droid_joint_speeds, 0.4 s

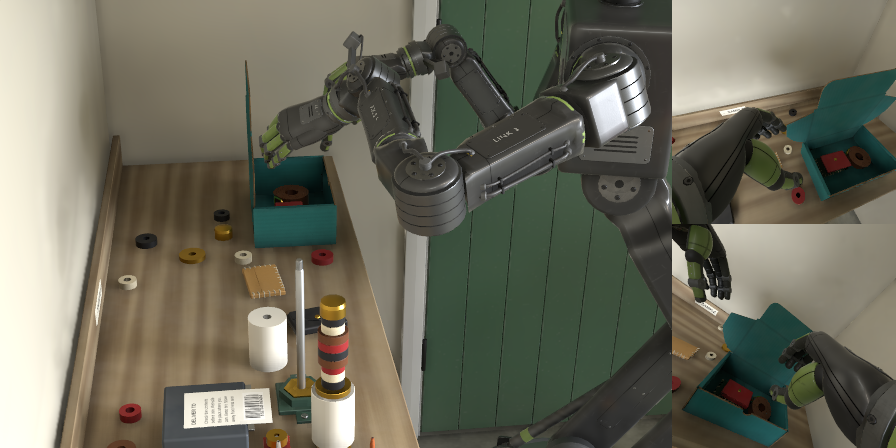R joints 13 13 -9 135 16 -75 7, 479 -138 224, 50 16 -85, 82 25 52, 36, tips 15 21 124, 21 73 125, 4 72 125, -12 73 122, -27 75 109. L joints 69 42 -70 117 40 -70 102, 523 65 234, 17 -55 -82, -96 -28 0, 73, tips 15 -4 124, 21 -90 125, 4 -94 125, -12 -94 122, -28 -96 107. Torso joints 453. Base. Camera 181 1706 933, 15 -88 -45, -99 -17 0

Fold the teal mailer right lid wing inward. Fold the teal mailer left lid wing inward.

[0.65, 0.25, 0.21, -0.85, 0.68, -0.27, -0.20, 0.63, 0.000, 0.000, 0.000, 0.000, 0.000, 0.000, 0.000, 0.000, 0.000, 0.000, 0.000, 0.000, 0.000, 0.000, 0.000, -0.04, 0.02, 0.02, -0.09, -0.11, 0.11, 0.00, 0.59, 0.000, -0.031, 0.000, 0.000, 0.030, 0.000, 0.000, 0.039, 0.000, 0.000, 0.038, 0.000, 0.000, 0.038, 0.004, 0.000, 0.000, 0.000, 0.000]
